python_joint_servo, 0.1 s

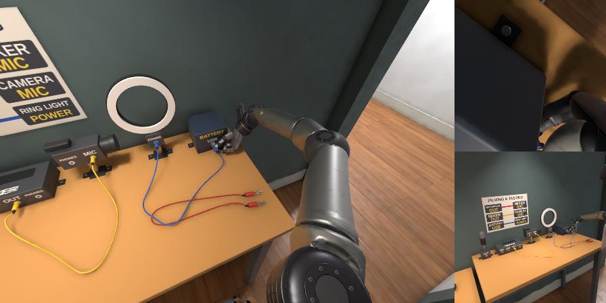R joints 96 68 64 60 146 69 -84, 546 -360 37, 47 86 -21, -18 -14 -97, 1, tips 0 34 102, 21 42 103, 6 53 108, -9 36 47. Torso joints 715. Base. Head -40 46. Camera 112 -55 549, 53 -45 -72, -64 -77 0
arm.servo_j([1.675, 1.194, 1.114, 1.050, 2.540, 1.198, -1.459])
arm.gripper.move(0.001)
arm.move_thumb(0.000, 0.034, 0.102)
arm.move_index(0.021, 0.042, 0.103)
arm.move_middle(0.006, 0.053, 0.108)
arm.move_ring(-0.009, 0.036, 0.047)
torso.move(0.715)
base.move(0.000, 0.000, 0.000)
head.move(-0.699, 0.798)

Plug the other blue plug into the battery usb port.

arm.servo_j([1.674, 1.193, 1.115, 1.049, 2.541, 1.197, -1.460])
arm.gripper.move(0.009)
arm.move_thumb(0.003, 0.029, 0.102)
arm.move_index(0.022, 0.049, 0.104)
arm.move_middle(0.006, 0.058, 0.107)
arm.move_ring(-0.009, 0.035, 0.048)
